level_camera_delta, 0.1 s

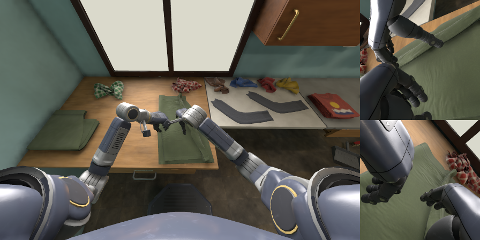R 5 564 367, 0 100 0, -31 0 95, 96, tips 15 -12 123, 21 106 124, 4 106 125, -13 107 121, -28 101 104. L -95 569 335, 0 100 0, -86 0 -51, 15, tips 15 -32 124, 21 -61 126, 4 -61 125, -13 -62 121, -28 -64 109. Base. Head 0 55. Camera 1387, 0 82 57, 100 0 0

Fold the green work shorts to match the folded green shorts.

R500503500500500500499t500500500i500500500m500500500r500500500l500502499 L500503500500500500501t500500500i500500500m500500500r500500500l500500500
